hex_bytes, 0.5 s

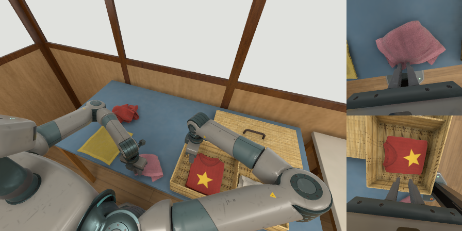R 101 711 391, 0 100 0, -38 0 -93, 30. L -193 861 378, 0 100 0, 93 0 -38, 17. Base. Camera 1658, 1 72 69, 100 -1 0

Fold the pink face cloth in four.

800800800800800800C3C80880D80180D7EF800E68800800800
